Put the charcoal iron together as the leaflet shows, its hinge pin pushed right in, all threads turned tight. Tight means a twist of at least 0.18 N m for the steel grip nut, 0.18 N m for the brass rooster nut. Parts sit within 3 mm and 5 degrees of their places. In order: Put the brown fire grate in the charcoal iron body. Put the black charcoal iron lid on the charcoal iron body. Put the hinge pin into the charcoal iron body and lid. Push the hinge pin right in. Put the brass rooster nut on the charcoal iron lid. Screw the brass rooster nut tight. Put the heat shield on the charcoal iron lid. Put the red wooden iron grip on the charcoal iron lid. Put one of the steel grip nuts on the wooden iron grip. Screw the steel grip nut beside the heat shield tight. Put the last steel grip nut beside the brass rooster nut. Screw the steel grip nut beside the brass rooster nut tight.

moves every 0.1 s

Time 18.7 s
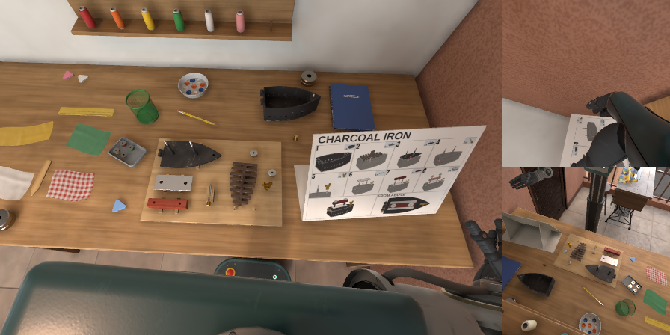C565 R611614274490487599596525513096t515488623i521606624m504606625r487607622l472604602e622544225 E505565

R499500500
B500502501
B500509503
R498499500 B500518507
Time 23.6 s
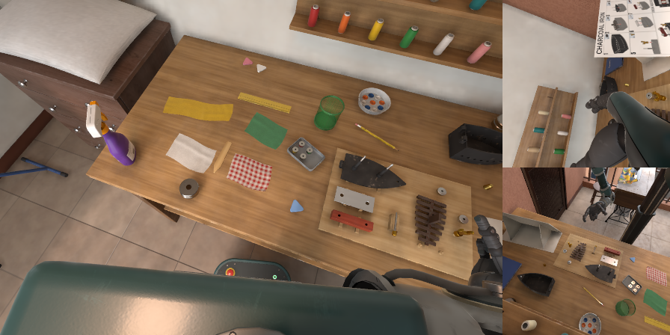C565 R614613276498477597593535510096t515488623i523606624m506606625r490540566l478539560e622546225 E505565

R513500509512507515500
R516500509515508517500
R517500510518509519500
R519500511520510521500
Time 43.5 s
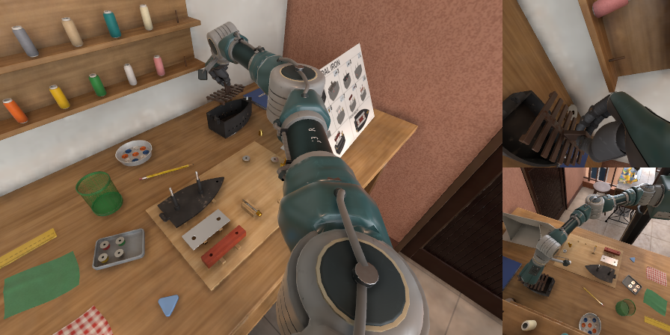C545 R474598455533587537425500566003t514538624i523554625m506556625r490543556l478541551e517555350 E440545

R501516497e495520499
R501516497e494522499
R500513497e495521500
R500508496e495514500
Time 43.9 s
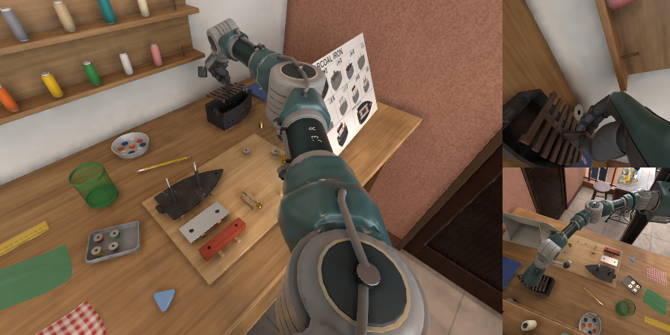C545 R474596456533587537425500566003t514538624i523554625m506556625r490543556l478541551e516555350 E440545

Re496505499
hold
hold
hold
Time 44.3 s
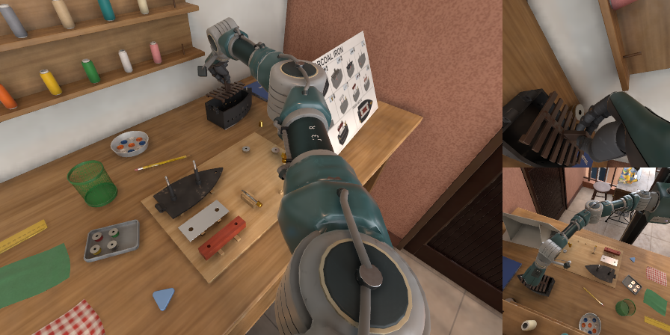C545 R474595456533587537425500566003t514538624i523554625m506556625r490543556l478541551e517554350 E440545

hold
R502502496502502502500
R504507494504504503500
R506517493504505504500
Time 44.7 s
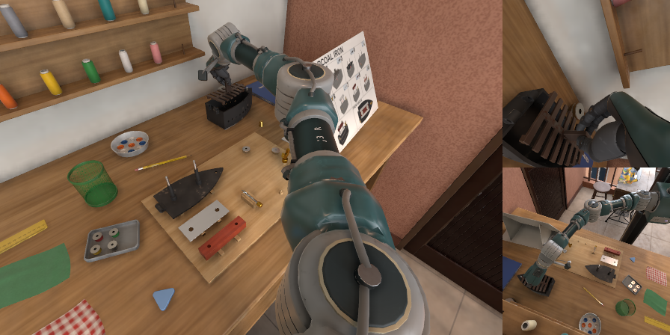C545 R474597455532586539427497568003t514538624i523554625m506556625r490543556l478541551e520555350 E440545

R504525494504504504500
R502532496
R501533497501501501500
R500530497
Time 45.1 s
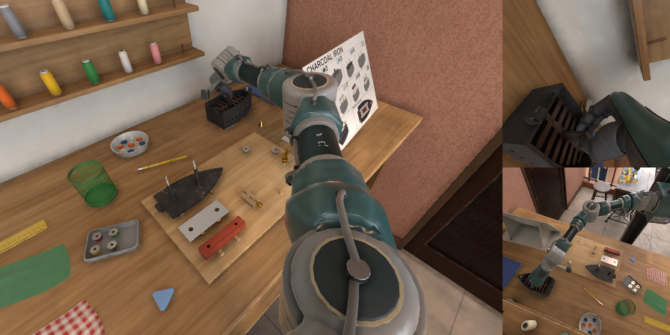C545 R475609454531586540430492571003t514538624i523554625m506556625r490543556l478541551e524559350 E440545

R500525496
R501517497
R501510497
hold
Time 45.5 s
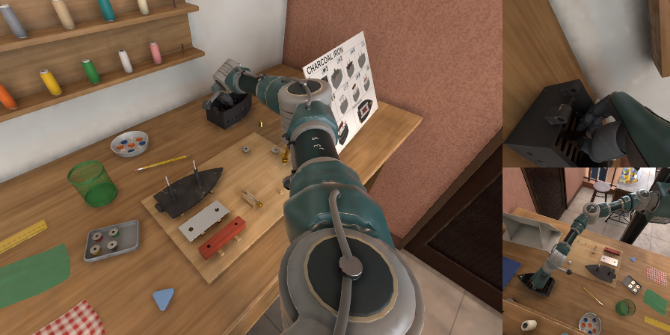C545 R475618454530586540430491571003t514538624i523554625m506556625r490543556l478541551e523562350 E440545

hold
hold
R501501498t503514495i498490496m500494497
Rt501505499i499497499m500498499
Rt500499500i500501500m500501500
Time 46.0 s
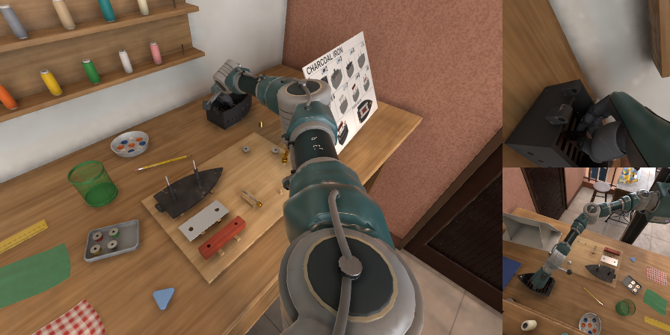C545 R475618455530586541430491571003t514537624i523554625m506556625r490543556l478541551e522563350 E440545

Rt500499500i500501500m500502500
Rt500499500i500502500m500502500
Rt500498500i500502500m500503500
R500498497t501495500i500507500m500505500r500499501l500499501
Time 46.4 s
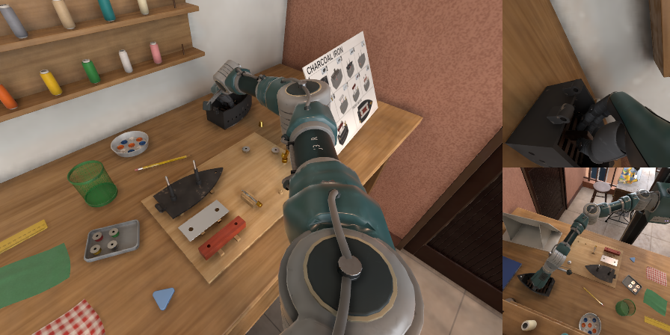C545 R475618455530586540430492571008t513535624i523557625m506559625r490543556l478541551e522563350 E440545

R500498497t501491500i500510500m500508500r500499502l501497503
Rr500498506l500498505
Ri501505500r500499504
Rr500497504l500500503
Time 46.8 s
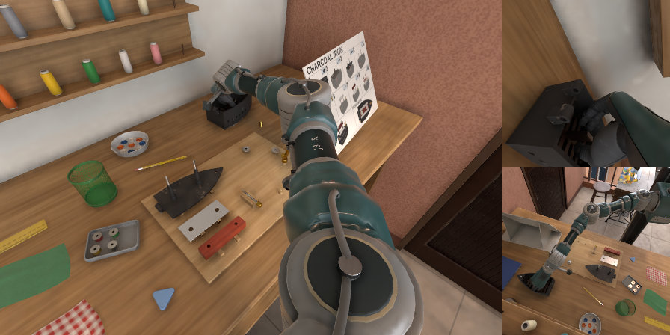C545 R475618455530586540430492571025t514527624i523566625m506567625r490541560l478539555e522563350 E440545

Rr500498503l500501503
Rr500499503
Rr500500502l501500502
Rr500500502
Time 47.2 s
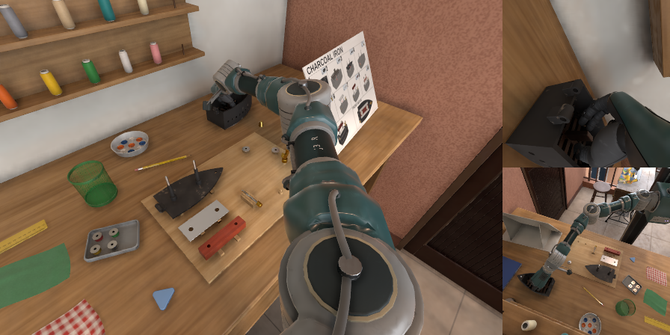C545 R475618455530586540430492571026t514526624i524567625m506567625r490539564l478539558e522563350 E440545

R500494498r500500502l501500501
R500489498r500501501l500500501
R501480497r500501501
R501474497
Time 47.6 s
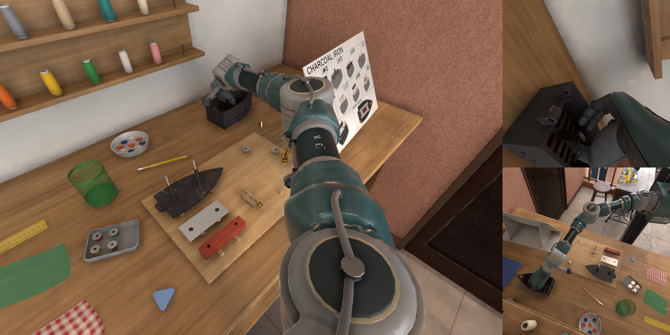C545 R475613454530586540430492571026t514526624i524567625m506567625r490540566l478539559e523561350 E440545

R501467498
R499465498
R500468497
R500475497
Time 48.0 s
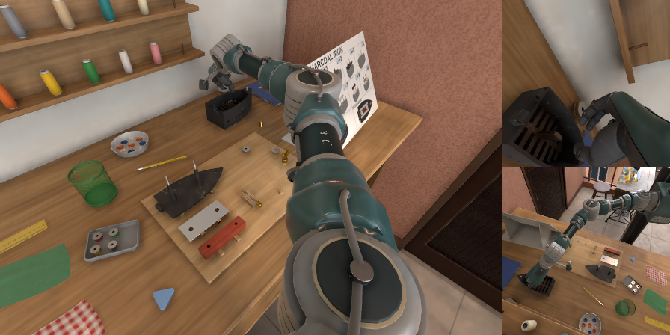C545 R475601454530586540430492571026t514526624i524567625m506567625r490540566l478539559e524558350 E440545

R501486498
hold
hold
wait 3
R500499499
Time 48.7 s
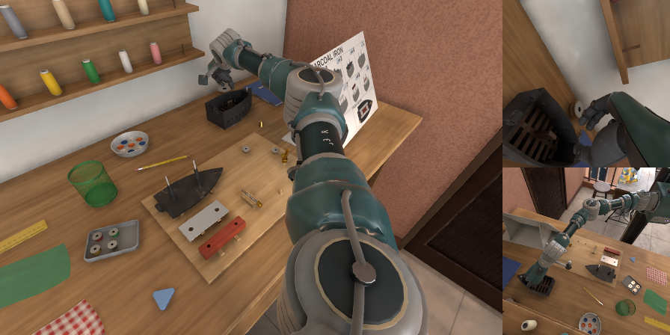C545 R475599454530586540430492571026t514526624i524567625m506567625r490540566l478539559e524557350 E440545

hold
hold
hold
R500498498
R500495498
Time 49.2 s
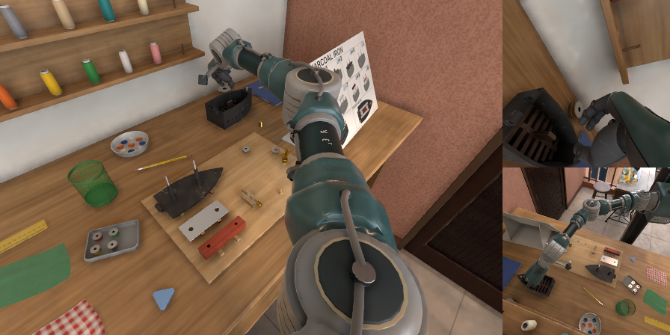C545 R475599455530586540430492571026t514526624i524567625m506567625r490540566l478539559e524557350 E440545

R500488498e496488500
R501480497e497479501
R501472497e497473500
R501472497e496476501
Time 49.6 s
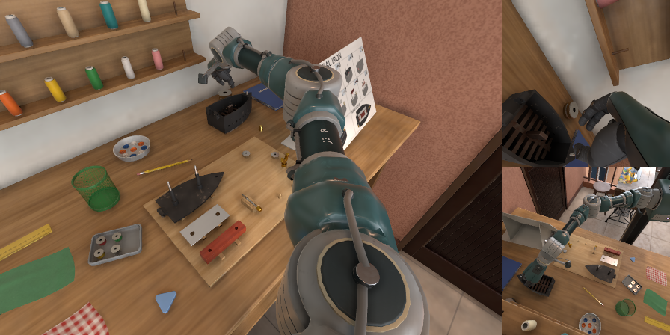C545 R475598455530586540430492571026t514526624i524567625m506567625r490540566l478539559e524556350 E440545

R500474498e495478501
R500477498e495479501
R500478498e496480500
R500478497e496480501
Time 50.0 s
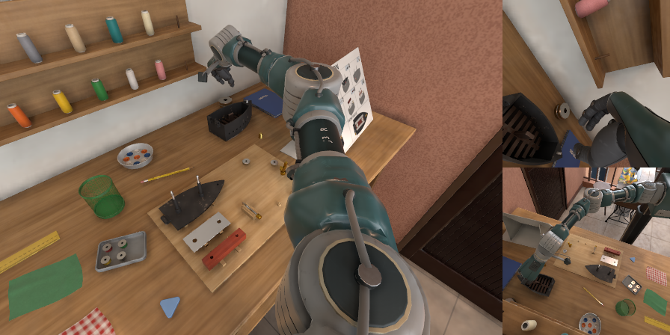C545 R475597455530586540430492571026t514526624i524567625m506567625r490540566l478539559e524554350 E440545

R500477497e497481500
R501476497e497479501
R501476498e496478500
R501478498e496478500
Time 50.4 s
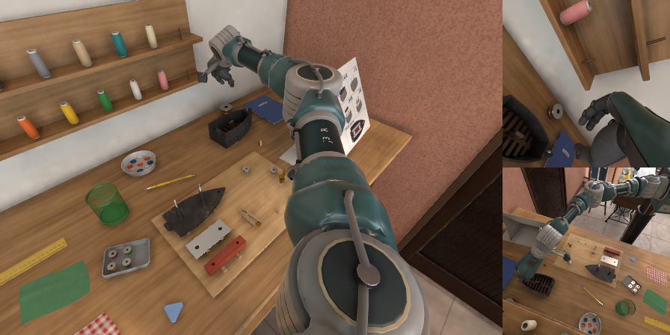C545 R475597455530586540430492571026t514526624i524567625m506567625r490540566l478539559e524555350 E440545

R500484497e496481501
R500492497
hold
hold
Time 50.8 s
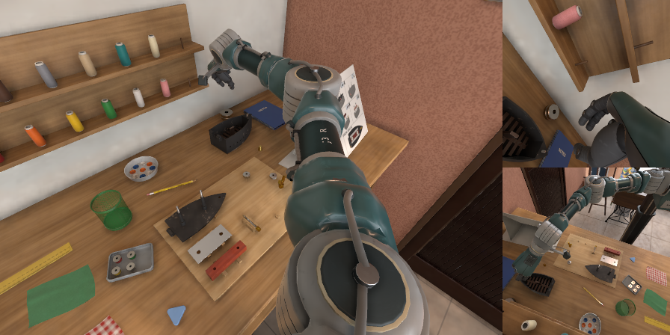C545 R475599455530586540430492571026t514526624i524567625m506567625r490540566l478539559e524556350 E440545

hold
hold
hold
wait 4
Re494517500
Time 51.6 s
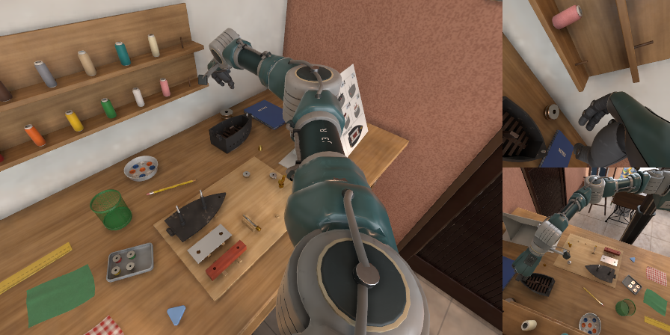C545 R475599455530586540430492571026t514526624i524567625m506567625r490540566l478539559e524556350 E440545

Re493528500
Re492528500
R502499498
Re492512500
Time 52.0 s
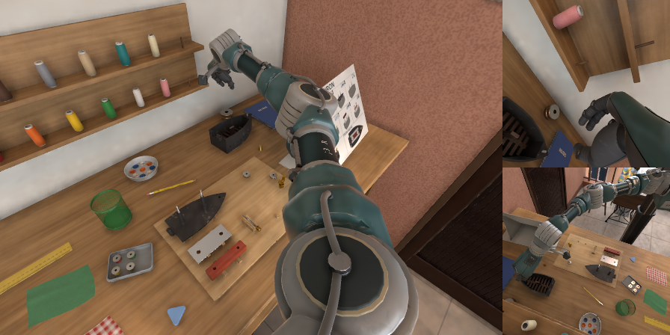C545 R475599455531586540430492571026t514526624i524567625m506567625r490540566l478539559e523564349 E440545

Re492512499
Re489516499
hold
R501499498e489513498
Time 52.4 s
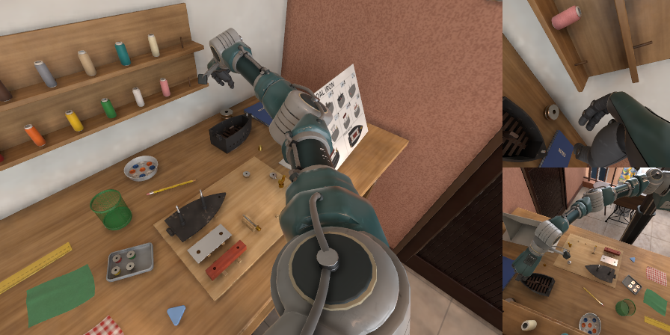C545 R475598455530586540430492571026t514526624i524567625m506567625r490540566l478539559e521569349 E440545

Re488513498
Re487513498
Re486511498
Re485511498
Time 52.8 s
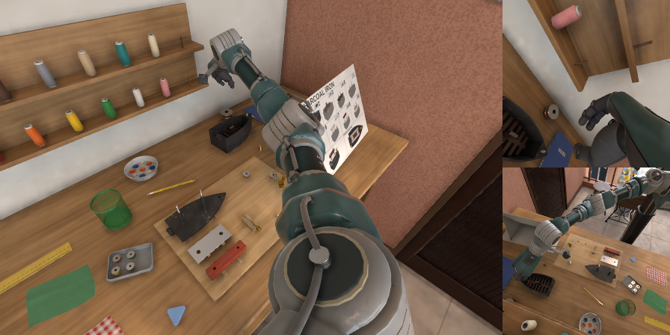C545 R475598455530586540430492571026t514526624i524567625m506567625r490540566l478539559e517574348 E440545

hold
hold
hold
R499500490499504502500t501497500i500504500m500504500
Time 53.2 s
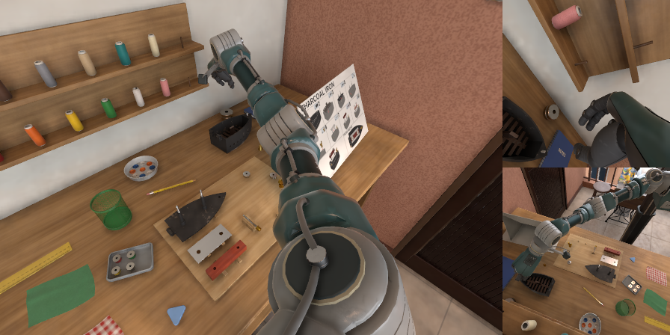C545 R475599455531586540430492571026t514526624i524567625m506567625r490540566l478539559e515576348 E440545

R496502482497507505500t501492500i500509500m500509500
R493505475494510508500t500486500i500514500m500514500
R492506471492511509500t500483500i500516500m500517500
R491508467492513511500t500482500i500517500m500518500
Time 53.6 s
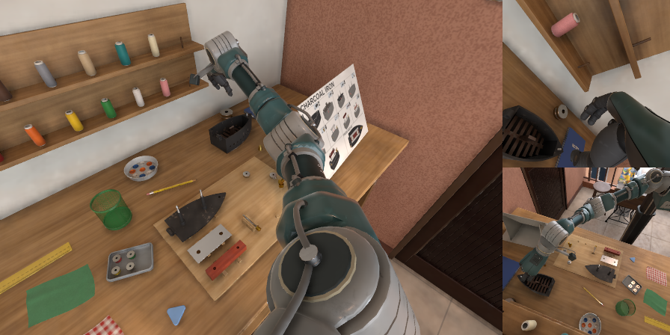C545 R473600448527591532438491578047t515516625i524578625m506578625r490540566l478539559e519580347 E440545

R491509464492514512500t500482500i500517500m500518500
R492509463492515512500t500482499i500517500m500517500
R492509464492514513500t500486498i500513499m500514500
R493509464492514513500i500508499
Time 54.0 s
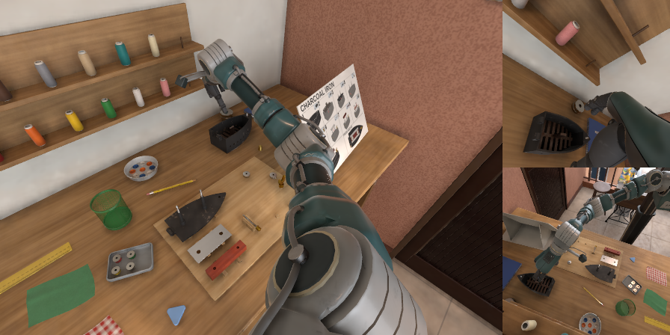C545 R468605432515598516458492590096t515491624i524603625m507603625r490540566l478539559e525586345 E440545

R493509463493514514500
R494509463494515514500
R495510463495515514500
R496510463496514514500
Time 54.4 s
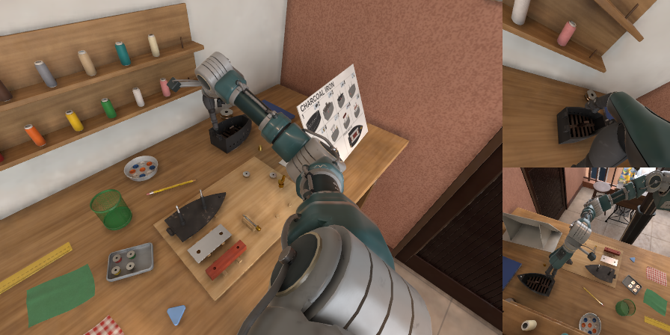C545 R465609417497600506478493597096t515488623i524604625m507606625r490540566l478539559e532593341 E440545

R495510462496514514500
R496510462497514515500
R496510462498514515500
R498511462499514515500
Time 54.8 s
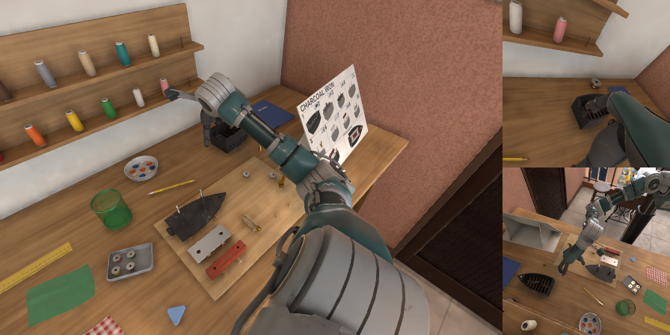C545 R463613404480598505496494600096t515488623i524604625m507607625r490540566l478539559e538603334 E440545

R498511462500514514500
R499511462500514514500
R498511462501514514500
R499511462502514515500e505530466
